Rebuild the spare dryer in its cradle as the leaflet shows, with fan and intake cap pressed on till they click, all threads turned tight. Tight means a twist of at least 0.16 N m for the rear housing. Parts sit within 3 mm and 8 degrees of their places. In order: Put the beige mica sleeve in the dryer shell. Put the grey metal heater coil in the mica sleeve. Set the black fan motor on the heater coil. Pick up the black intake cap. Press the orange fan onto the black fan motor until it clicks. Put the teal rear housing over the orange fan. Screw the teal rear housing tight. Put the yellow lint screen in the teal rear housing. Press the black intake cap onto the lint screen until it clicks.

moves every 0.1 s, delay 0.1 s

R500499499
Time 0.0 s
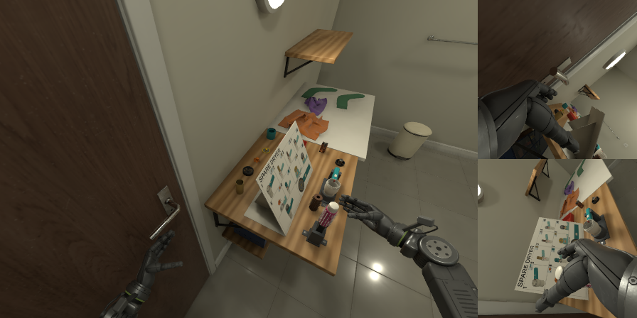C544 R582622332406497533529540587081t513490603i518589604m503590605r489590602l476588586e600612224 L454644309588491547547505412081t513510603i518411604m503411605r489410602l476412586e415614206

hold
B501498501
R499500500 L499499499 B503492505
B505484511
B508476517
B512468521
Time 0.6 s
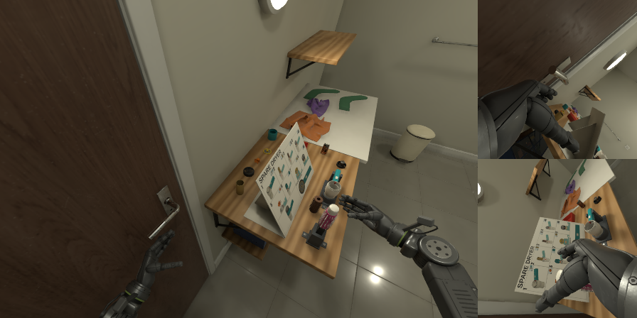C544 R583622332406497533529539587081t513490603i518589604m503590605r489590602l476588586e602612224 L454644309588490547547505412081t513510603i518411604m503411605r489410602l476412586e416614207

B515460526
B517454530
B519449534
L501500500 B521445538
B522440541
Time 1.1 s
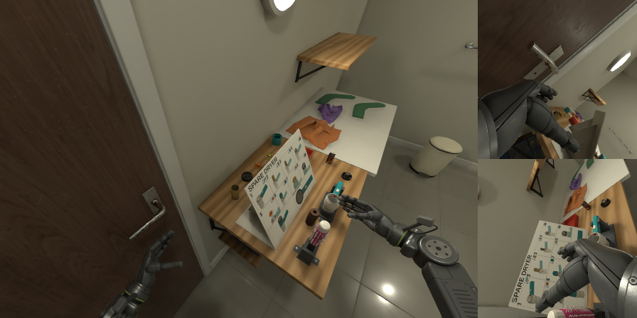C544 R582622332406497533529539587081t513490603i518589604m503590605r489590602l476588586e601612224 L454643309588491547547505412081t513510603i518411604m503411605r489410602l476412586e415614206

B523437542
B524435543
R501500500 B525435544
B525435545
B525435544
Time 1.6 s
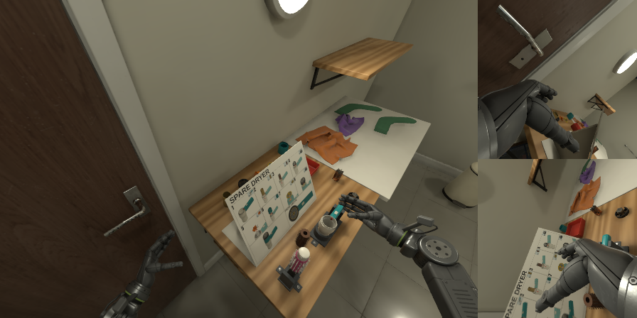C544 R582622332406496533529540587081t513490603i518589604m503590605r489590602l476588586e596612221 L454643309588491547547506412081t513510603i518411604m503411605r489410602l476412586e411614207

B524437542
B523441539
B521445537
B518450534
B516456530
